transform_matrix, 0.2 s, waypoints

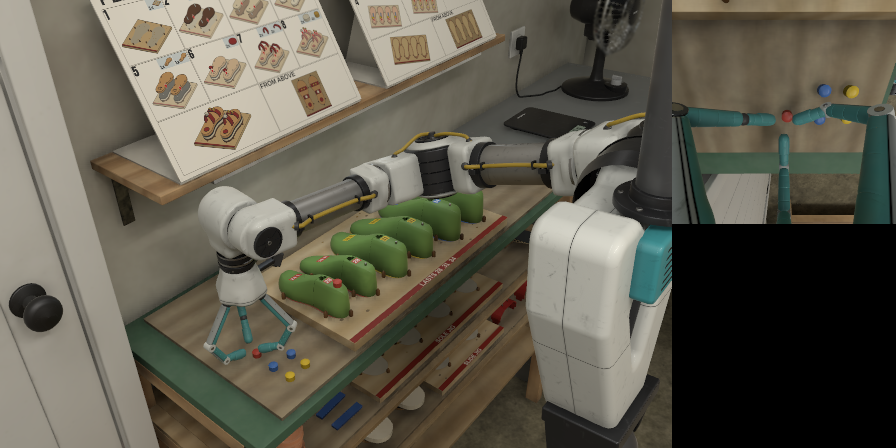R 547 118 4, 0 0 -100, -87 49 0, 26, tips 0 -19 168, 17 10 168, -16 9 167. Base. Camera -147 606 785, 59 -61 -53, -74 -67 -5
matrix: -0.492 -0.871 0.000 0.547 -0.871 0.492 -0.001 0.118 0.001 0.000 -1.000 0.004; gripper: 0.026; thumb: 0.000 -0.019 0.168; index: 0.017 0.010 0.168; middle: -0.016 0.009 0.167
base: 0.000 0.000 0.000

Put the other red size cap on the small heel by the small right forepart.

matrix: -0.492 -0.871 0.000 0.547 -0.871 0.492 -0.002 0.110 0.001 -0.001 -1.000 -0.008; gripper: 0.025; thumb: 0.000 -0.019 0.167; index: 0.016 0.009 0.167
